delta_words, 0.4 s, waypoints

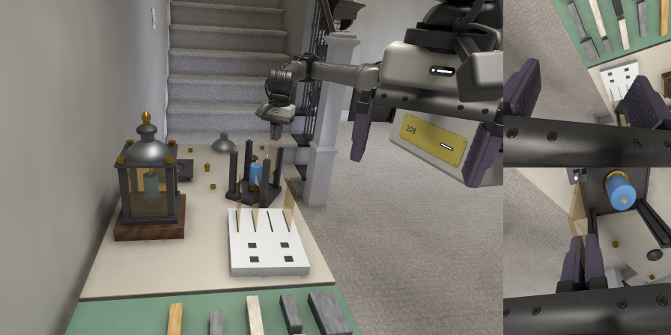R 103 359 1007, 0 100 1, -90 0 43, 3. L 170 120 301, 0 100 0, -91 0 42, 94. Base. Camera 603, 3 43 90, 100 -7 0

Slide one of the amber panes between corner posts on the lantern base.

R down 71 tipaway 0 close 3 L right 0
